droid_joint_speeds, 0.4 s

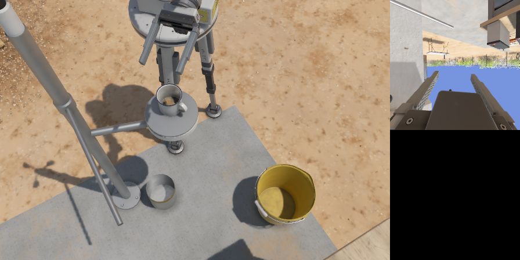R joints -44 0 -9 131 -117 44 -38, 511 159 1285, 96 -8 -25, 11 99 10, 80. Torso joints 374. Camera 958 376 1936, -42 -14 -90, -27 96 -2

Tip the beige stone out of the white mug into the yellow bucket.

[0.11, 0.05, -0.08, -0.20, 0.63, -0.31, -0.05, 0.00, 0.000]
